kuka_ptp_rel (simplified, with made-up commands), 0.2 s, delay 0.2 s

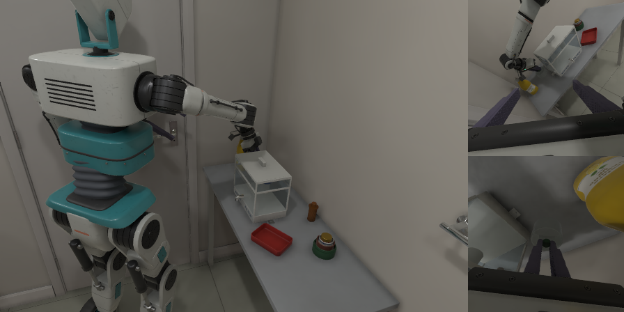R joints 66 29 -90 51 -123 80 -58, 562 -398 66, -2 -44 -90, 100 -4 0, 17. L joints 7 1 -30 137 32 -91 131, 354 -73 305, 33 -75 -57, -90 -8 -42, 128. Torso joints 392. Camera -653 -699 773, 83 31 -46, 36 -93 4

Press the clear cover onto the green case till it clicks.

R: PTP_REL {A1 2.15, A2 0.88, A3 0.46, A4 1.51, A5 0.74, A6 2.50, A7 -0.35}
R: GRIP(0.0)
